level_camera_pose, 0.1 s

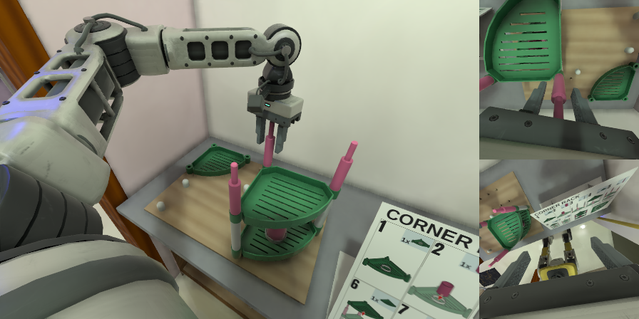R 306 45 113, 0 100 0, 76 0 -65, 110. L 73 273 396, 1 100 0, -71 1 70, 46. Base. Head 40 39. Camera 552, 0 63 77, 100 0 0
R577511278500600500576500435110 L518568349501600500429501570046 B500500500 E500500

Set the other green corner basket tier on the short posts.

L519563350501600500429501570046
